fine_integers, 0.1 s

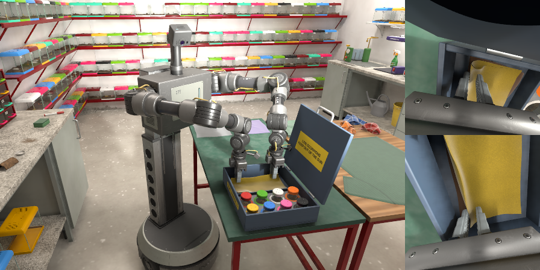R 450 30 44, 0 0 -100, 82 -57 0, 16. L 557 181 43, 0 0 -100, 82 -58 0, 16. Base. Camera 1123 -890 799, -64 64 -42, 71 71 0
45023,2982,4358,-27849,-14481,33,1636,55651,18149,4339,27890,14418,38,1631,0,0,0

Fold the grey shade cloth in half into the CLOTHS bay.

44557,3350,4402,-27859,-14465,26,1635,55157,18471,4430,27893,14409,44,1631,2,0,-4
